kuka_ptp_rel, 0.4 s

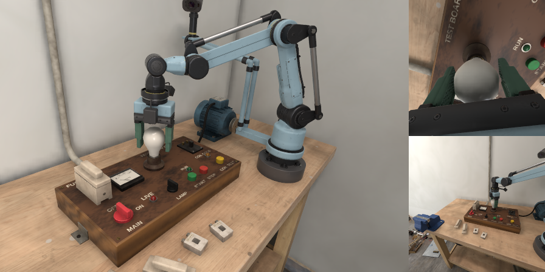R joints 34 24 112 0 90 -66, 360 -240 1010, 0 0 -100, -53 85 0, 69. Camera 784 238 1340, -73 -54 -42, -62 78 9

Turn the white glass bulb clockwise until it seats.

PTP_REL {A1 0.19, A2 0.17, A3 -0.09, A4 0.11, A5 0.17, A6 -21.00}
GRIP(64.5)
